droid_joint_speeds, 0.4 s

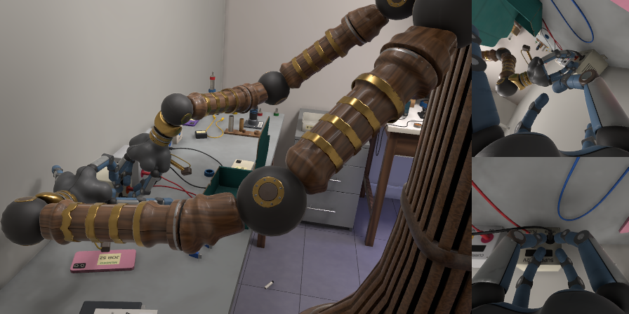R joints 16 46 -78 86 19 -82 17, 766 62 881, 49 0 -87, 61 71 35, 34, tips 0 -24 179, 24 0 179, 0 29 181, -25 -3 180. L joints 47 49 -65 53 119 -94 -104, 728 233 986, -9 -97 -24, 12 23 -97, 17, tips 0 19 163, 146 0 157, 0 -18 163, -146 0 158. Torso joints 441. Base. Camera 329 1040 1465, 13 -90 -42, -98 -17 5

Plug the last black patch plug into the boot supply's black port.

[0.01, 0.06, 0.05, 0.14, 0.06, -0.16, 0.00, 0.83, 0.000, 0.000, 0.000, 0.000, 0.000, 0.000, 0.005, -0.012, -0.004, 0.014, -0.003, -0.004, 0.01, 0.00, 0.00, 0.00, 0.00, 0.00, 0.00, 0.91, 0.000, 0.000, 0.000, 0.000, 0.000, 0.000, 0.000, 0.000, 0.000, 0.000, 0.000, 0.000, 0.003, 0.002, 0.000, -0.001]
